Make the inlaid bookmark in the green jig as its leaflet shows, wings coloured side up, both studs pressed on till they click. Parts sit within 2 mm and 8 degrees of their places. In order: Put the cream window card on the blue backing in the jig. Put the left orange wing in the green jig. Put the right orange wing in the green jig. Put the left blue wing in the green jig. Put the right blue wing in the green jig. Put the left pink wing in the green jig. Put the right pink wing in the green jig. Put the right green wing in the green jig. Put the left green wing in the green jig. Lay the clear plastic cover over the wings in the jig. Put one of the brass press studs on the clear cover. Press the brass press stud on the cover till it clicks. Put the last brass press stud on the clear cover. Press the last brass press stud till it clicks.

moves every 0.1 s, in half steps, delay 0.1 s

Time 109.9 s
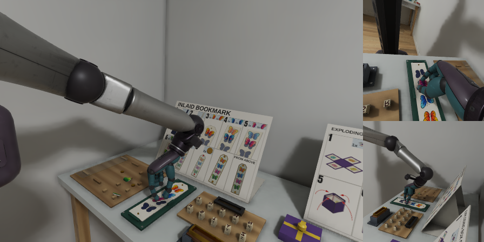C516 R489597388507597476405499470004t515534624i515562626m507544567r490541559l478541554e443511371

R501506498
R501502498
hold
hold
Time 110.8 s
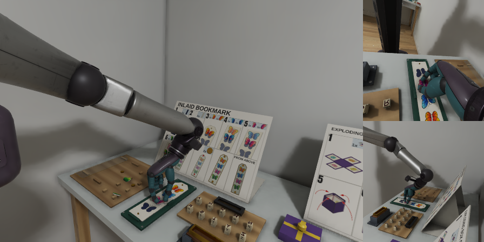C516 R489598388507597475405499470004t515534624i515562626m507544567r490541559l478541554e444512371

Rt500499500i500499500m499501503r500500502l501498503
Rt500496500i499501500m499499507r500497504l500500503
Rt500495500i499502500r500498504l500500503
Rt500495500m500499504l500500503
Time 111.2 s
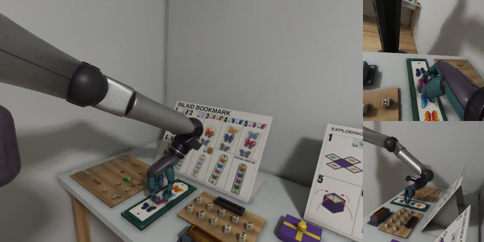C516 R489599388507597475404499470005t515533624i515563626m506544572r491539562l479540557e444512371

Rt500496500l500500502
Rr500501501l500500501
hold
Rr500501501l500499501
Rt500499501
hold
Rt500500501
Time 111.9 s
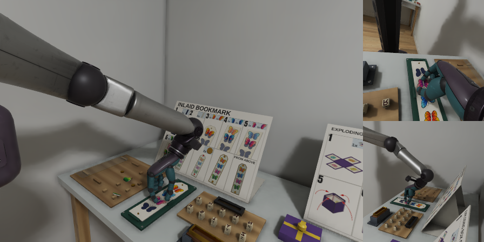C516 R489598388507597475404499470010t515529625i515564626m506543574r491540565l478539560e444512371

hold
Rr500500501
Rt500497500i500502500
R501494498
R499488498
R494478498502504501500
R486474498502510499500
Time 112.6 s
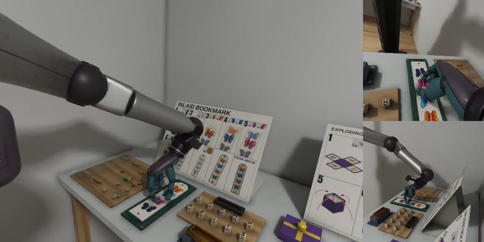C516 R489597388507597475404499471013t515526625i515566626m506543574r491540566l478539560e443511371

R471476498505520497500t500501500
R459482498508530494500
R448490499511538493500
R442494499512544493500
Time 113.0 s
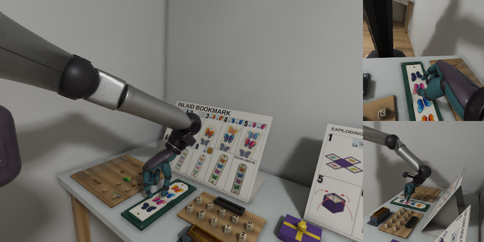C516 R484594389506597477402502481012t515527625i515566626m506543574r491540566l478539560e438508373

R439496500512546493500
R437498500512546493500
R437498500513546491500
R437498500513546491500
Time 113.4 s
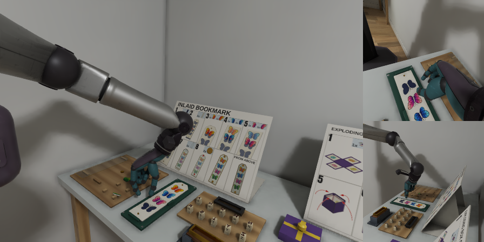C516 R475594389505598483400506507012t515527625i515566626m506543574r491540566l478539560e427503374

R437498500513548491500e430472497
R437498500512548493500
R437498500512546493500
R439500500512546493500
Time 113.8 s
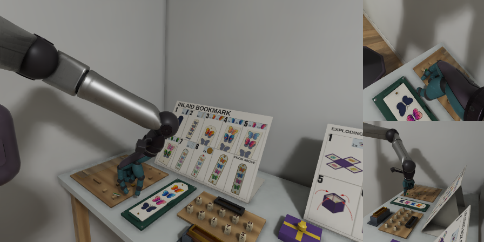C516 R463594390506599489407510536012t515527625i515566626m506543574r491540566l478539560e413497374

R444500499511542493500
R451502497511538493500
R463504497507528496500
R476504497505518497500
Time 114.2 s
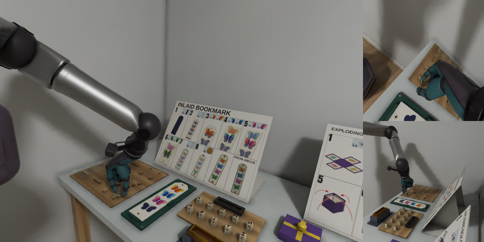C516 R455594390508599493416510554012t515527625i515566626m506543574r491540566l478539560e406493372

R488504498502510499500
hold
hold
hold
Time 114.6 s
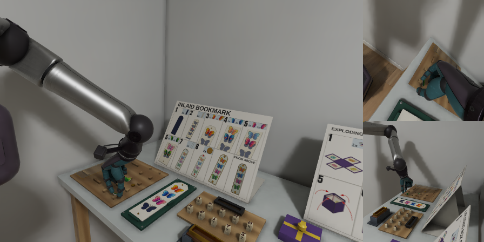C516 R453595390508599494420510559012t515527625i515566626m506543574r491540566l478539560e402491372

hold
R503496497
R505496497500498500500
R507498498500496500500
R507500498
hold
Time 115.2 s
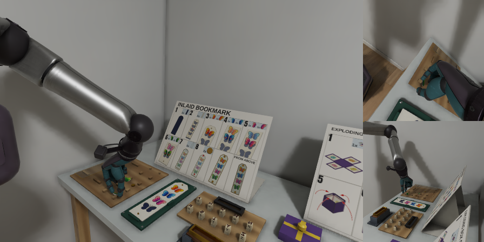C516 R453595390508599494419510558012t515527625i515566626m506543574r491540566l478539560e402491372

R503500497502498501500
hold
hold
R502498499500500500500
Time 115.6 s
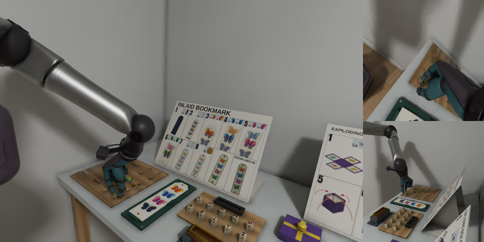C516 R454595390508600494419510557012t515527625i515566626m506543574r491540566l478539560e403491372

hold
hold
R501504496
R501510496498500499500
R501514496
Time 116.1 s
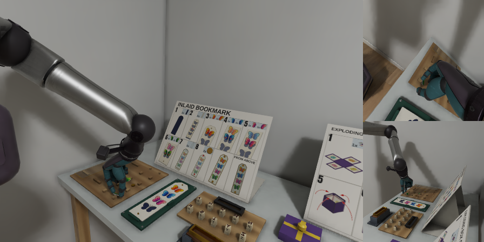C516 R454595390508599494419510557012t515527625i515566626m506543574r491540566l478539560e403491372

R502514499
R505510504e504516499
R508506509
R510502514
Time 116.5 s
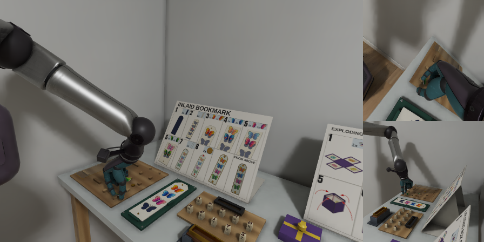C516 R455597390509599493419511557012t515527625i515566626m506543574r491540566l478539560e404494372

R511502518
R509498513
R506494508i499502500
R501490502502500501500
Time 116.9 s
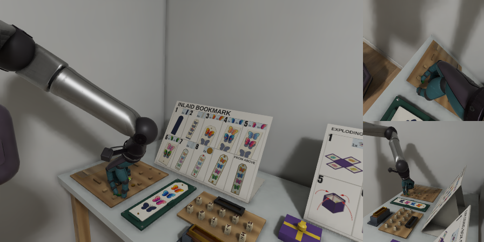C516 R456598393509599493419511557012t515527625i515565625m506543574r491540566l478539560e405494372

R497488503503500503500i500501500
R490494512506500508500
R485500521510500514500
R485506523510500514500
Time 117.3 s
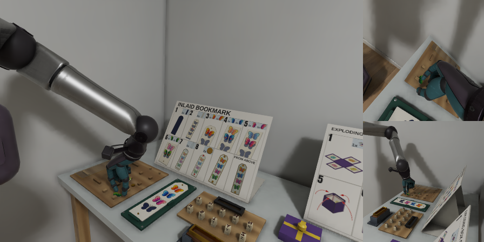C516 R455596394506600495418508557012t515527625i515566625m506543574r491540566l478539560e406493373

R488506519509500511500
R492504512506500508500
hold
hold
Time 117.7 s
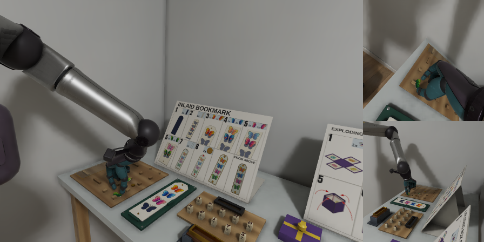C516 R453597398500600500418500558012t515527625i515566625m506543574r491540566l478539560e409493373

hold
hold
R499508496500498500500
R497514495500496500500
R497516495
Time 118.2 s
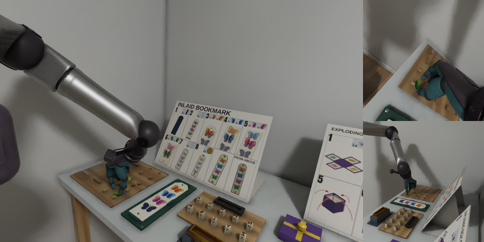C516 R452598398500600500418500557012t515527625i515566625m506543574r491540566l478539560e409493373

R499512498502496499500
R501508498
hold
R501502498500500500500
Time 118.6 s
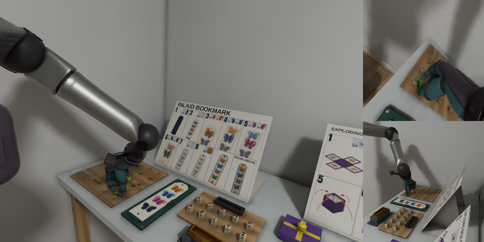C516 R452600398500600501417500556012t515527625i515566625m506543574r491540566l478539560e409495373

Rt500507499i500495500
hold
Ri500495500
Rt500504500i501494500
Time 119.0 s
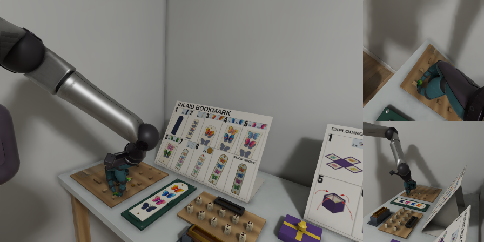C516 R452600398500600500417500556006t515532624i515564626m506543574r491540566l478539560e409495373

Rt500498500i501494500
Rt500501500i500496499
Rt500505498i500494497m500500498r500500498l501501498
Rt501508499i501493498m500500497r500500497
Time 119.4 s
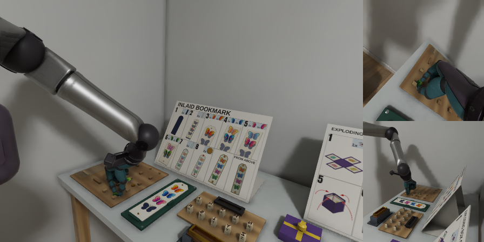C516 R452600398500600501417500556004t515532624i516560626m506543574r491540566l478539560e409495373

Rm500500497l501500497
R503496497m500500497r500500497l500500497
R503488497t500507498m500500497r500500497
R503470497m500500497l500500498e492488500
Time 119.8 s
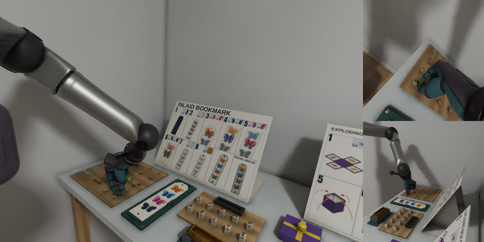C516 R452600398500600500417500556004t515533625i516560626m506544570r491540562l479539556e409495373

R501454496t500506498i500494498m500500497r499501498l500501498
R501458498t501506498
hold
Ri501495498m500500501
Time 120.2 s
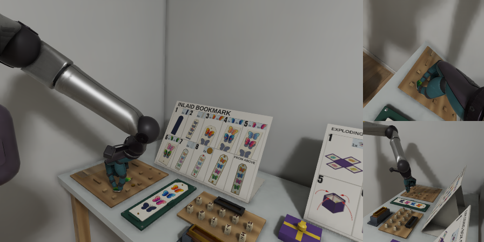C516 R452594398500600501417500556004t515532625i515560626m506544567r490541560l478540554e407492373

Rm500500501l500500501
hold
hold
R504498495500506500500
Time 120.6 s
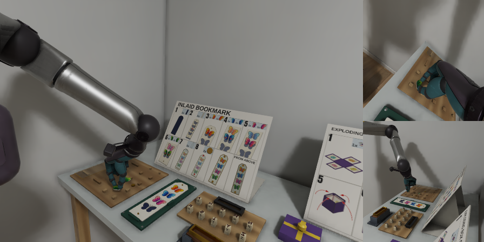C516 R452593398500600500417500556004t515532625i516560626m506544568r490541560l478541555e407491373

R508498494500512500500
R514500490501526498500
R521500486501536498500
R524500482501546496500
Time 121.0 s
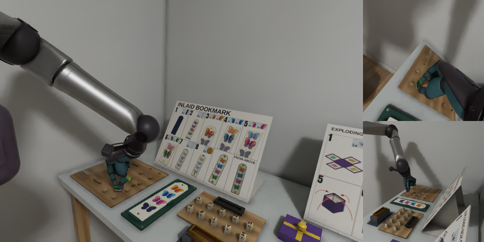C516 R453593397501600500422500562004t515532625i516560626m506544568r490541560l478541555e407490373

R527498481501550496500e494482500
R529498482501552496500e492482500
R529500482499552496500e496486499
R529498482499554496500e494482498
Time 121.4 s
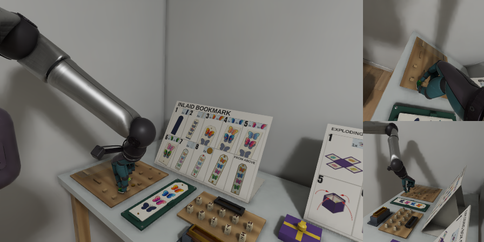C516 R457594395503600500441501581004t515532625i516560626m506544568r490541560l478541555e407488373

R529500482501554496500e496482499
R529500482501554496500e496482499
R529498482501554496500e494482498
R529498480499552496500e490484497
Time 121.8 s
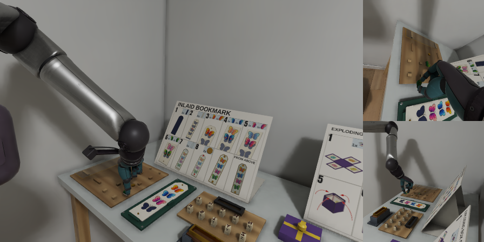C516 R462594392505600499468502595004t515532625i516560626m506544568r490541560l478541555e406485373

R529498480499552496500
R529500482499552496500
R529500482501554496500
R529500482501554496500
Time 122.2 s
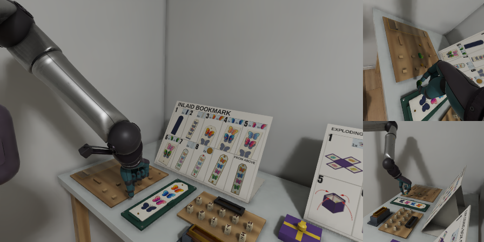C516 R467594389506600497496503600004t515532625i516560626m506544568r490541560l478541555e405482373

R529498482501554496500e485484495
R529498482499554496500
R529498482499554496500
R529500482499554496500
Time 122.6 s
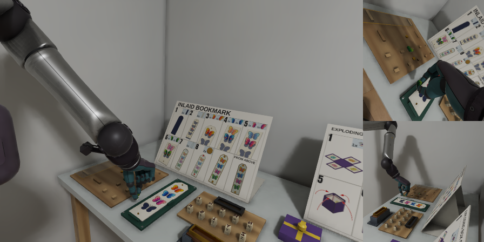C516 R472594386507600495530502596004t515532625i516560626m506544568r490541560l478541555e403478372

R529500482501554496500
R529500482501552496500
R529498482499552496500
R529498482499552496500e491492495
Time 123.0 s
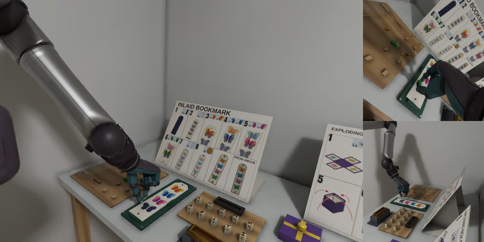C516 R476594384508600494553501585004t515532625i516560626m506544568r490541560l478541555e403476372

R529498482499554496500e489496495
R529500482499552496500
R526502483501550496500
R523510486501542496500
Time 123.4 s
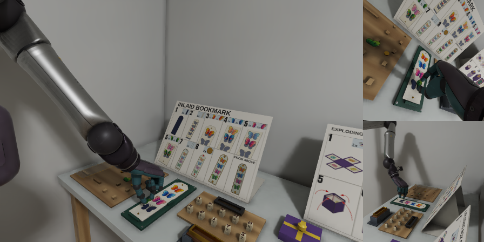C516 R480594381508599491575500566004t515532625i516560626m506544568r490541560l478541555e402475371

R516518490501530498500
R511522493499518498500
R506520495
hold
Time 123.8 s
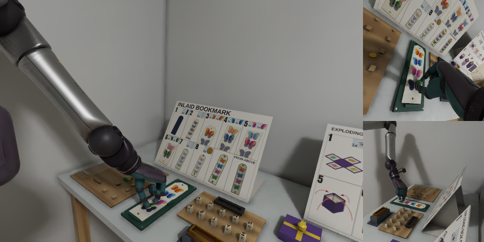C516 R482597380508599490585499552004t515532625i516560626m506544568r490541560l478541555e401478371

hold
hold
hold
R503502497501500502500
R503504497
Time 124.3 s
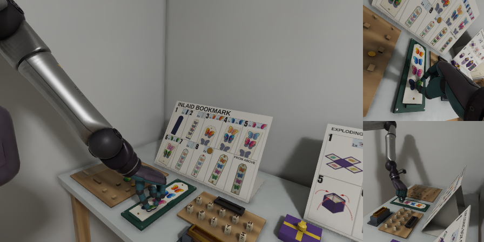C516 R483598380508599490585499552004t515532625i516560626m506544568r490541560l478541555e401479371

R501504498
hold
R498502499t500504499i500497499m500500501r500500502l501499501
R500500500t501500500i500501500m500500502r500499503l500500502
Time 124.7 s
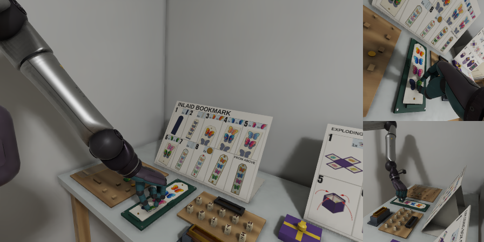C516 R482598380507599490585499552004t515533625i516560626m506544568r490541561l478540555e402479372

R500500500t500498500i499503500m500500502r500498503l500500502
Rt500497500i499504500m500500502r500499503l500500502
Rm500500502
Ri500501500m500500502
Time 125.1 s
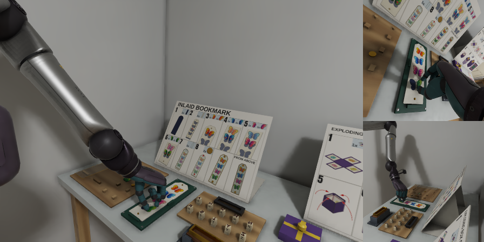C516 R482598380507599490585499552009t515530625i515564626m506544571r490539565l478540558e402479372

Rm500500502r500501501l501500501
Rm500500502r500501501
Rr500501501
Rm500500501l500499501
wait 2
R501492498500502500500t501497500i500503500
R500486500
R495476511500508500500t500498500
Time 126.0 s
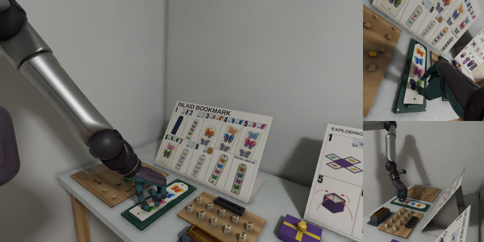C516 R482598380507599490586499552011t515528625i515565626m507544574r490540566l478539560e402478372

R488474526502516499500
R477478547505528497500
R469486568507538496500
R460492582507546496500
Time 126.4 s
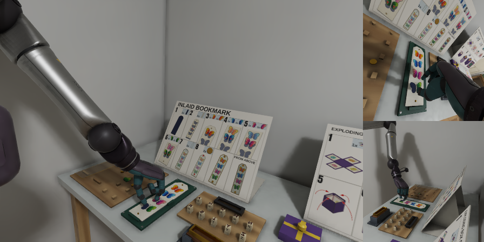C516 R480594385507599491590498543013t515527625i515566626m507544574r490540566l478539560e397475370

R456496589510550495500
R453498590510552495500
R453498590510552495500
R453498592510554495500
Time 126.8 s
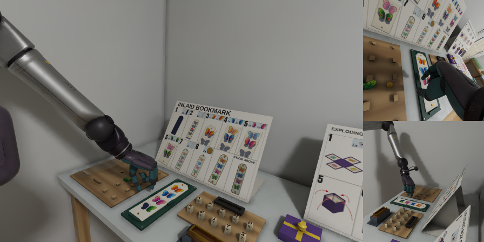C516 R474594397507600494598494521013t515527625i515567626m507544574r490540566l478539560e390479367

R453498590507552496500e497548497
R455500585507550496500
R460502576507544496500
R470504556506534495500
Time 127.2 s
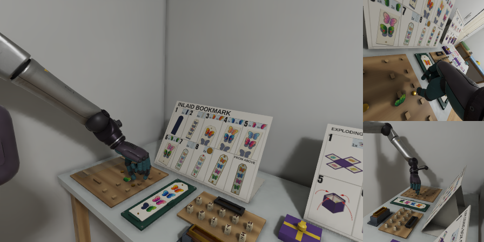C516 R467594413509600496599491492013t515527625i515567626m507544574r490540566l478539560e388487365

R480504538505524497500
hold
R498500508
hold
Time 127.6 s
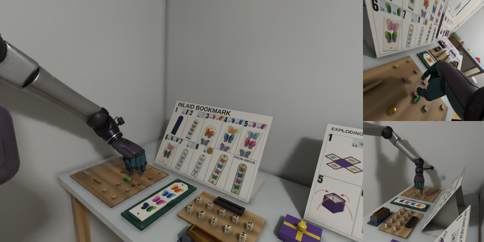C516 R463595421510599498596490475013t515527625i515567626m507544574r490540566l478539560e391493367

hold
hold
R501506496
R500510494
R500514494498500499500
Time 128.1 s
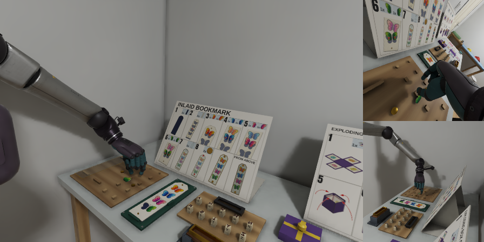C516 R463596421510599498596490475013t515527625i515567626m507544574r490540566l478539560e391493367

R500512494
R497508491
R492504485
R489502482
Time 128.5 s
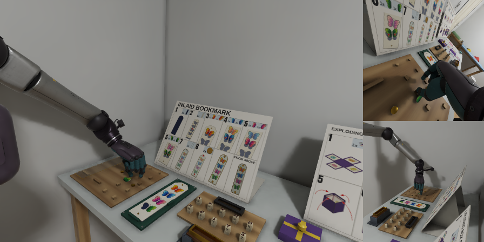C516 R462597419510599497596489475013t515527624i515567626m507544574r490540566l478539560e391495366

R487502481
R490498486
R495494490
R495490494501500502500
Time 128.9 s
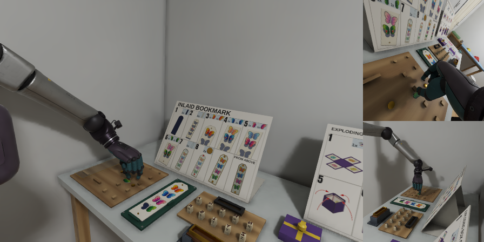C516 R460597417510599497596489475012t515528624i515567626m507544574r490540566l478539560e389494365

R494490498501500504500
R485494500503500509500
R477500501504500514500
R472504502505500516500
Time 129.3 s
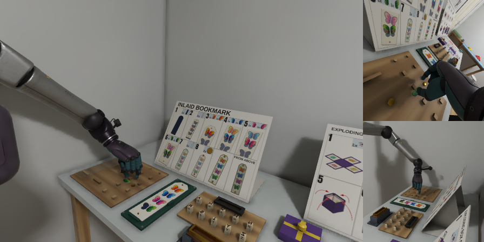C516 R458597417506600498597493475013t515528624i515567626m507544574r490540566l478539560e388491366

R476504503504500514500
R485504500503500509500
hold
hold
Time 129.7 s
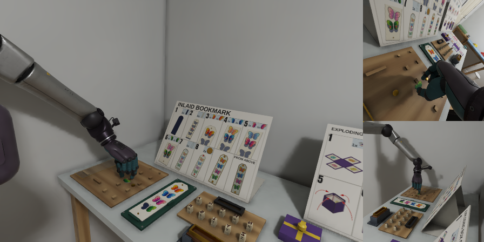C516 R455597418501600500597499475013t515528624i515567626m507544574r490540566l478539560e389489366

hold
hold
R501494498
R501488498500502500500
R501482496500508500500
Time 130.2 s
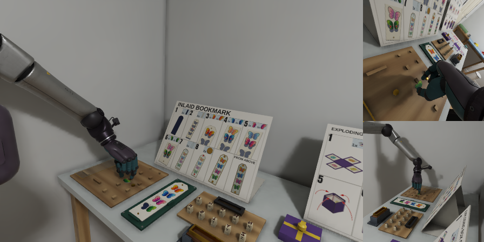C516 R455597418500600501597500475013t515528624i515567626m507544574r490540566l478539560e389488366

R503478497500516500500
R503484497500528500500
R505492497500534500500
R506504495499534502500
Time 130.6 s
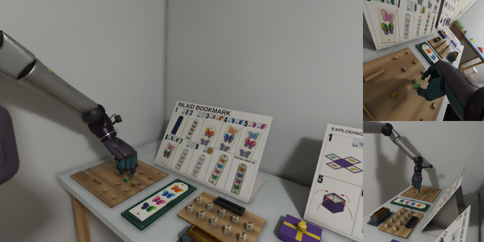C516 R455594418500600501593500463013t515528624i515567626m507544574r490540566l478539560e391487367

R504512495499528502500
R503516497
R501516498
hold
